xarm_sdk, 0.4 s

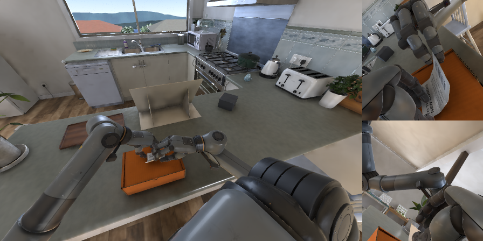R 353 -140 157, 39 71 -59, 28 52 81, 15, tips 17 32 124, 25 64 125, 6 63 124, -13 40 67. L 433 -125 104, -1 -3 -100, 19 98 -3, 22, tips 17 -26 124, 25 -63 125, 6 -65 124, -14 -66 121. Base. Head -38 42. Camera 116 -52 561, 58 -46 -67, -62 -79 0
right.set_servo_cartesian([352.9, -139.8, 157.1, 126.1, 0.0, 151.1])
right.set_gripper_position(132)
right.move_thumb(17.2, 31.9, 123.5)
right.move_index(25.0, 63.6, 125.1)
right.move_middle(5.6, 63.0, 124.3)
right.move_ring(-13.1, 40.2, 66.6)
left.set_servo_cartesian([432.9, -124.9, 103.5, -178.2, 0.0, 168.8])
left.set_gripper_position(191)
left.move_thumb(17.1, -26.1, 124.4)
left.move_index(25.0, -63.4, 125.1)
left.move_middle(5.6, -65.1, 124.3)
left.move_ring(-14.2, -65.5, 120.8)
base.move(0.0, 0.0, 0.0)
head.move(-38.1, 42.1)

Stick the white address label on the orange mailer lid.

right.set_servo_cartesian([359.4, -135.4, 135.5, 126.2, 0.1, 151.1])
right.set_gripper_position(143)
right.move_thumb(17.1, 30.8, 123.5)
right.move_index(25.3, 63.6, 125.2)
right.move_middle(5.6, 62.4, 124.5)
right.move_ring(-13.1, 39.9, 66.2)
left.set_servo_cartesian([437.9, -123.5, 126.3, -178.0, 0.0, 168.8])
left.set_gripper_position(184)
left.move_thumb(16.8, -27.6, 124.3)
left.move_index(25.0, -64.5, 125.0)
left.move_middle(5.6, -64.5, 124.0)
left.move_ring(-14.3, -65.5, 120.8)
base.move(-0.1, 0.0, 0.0)
head.move(-38.0, 42.1)
